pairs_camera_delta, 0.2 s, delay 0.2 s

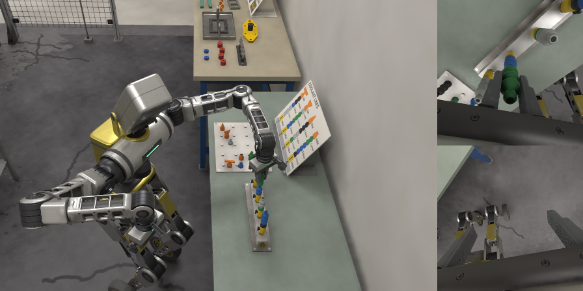R -215 311 1247, -3 72 70, -50 59 -63, 110. L 173 134 1641, -2 71 70, -80 41 -44, 25. Base. Camera 2193, 3 -72 -70

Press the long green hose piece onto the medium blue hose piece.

R: position x=+0 y=+0 z=+0 | L: position x=+0 y=+6 z=+7 grip=-25 | base forward=+0 left=+0 turn_left=+0.0
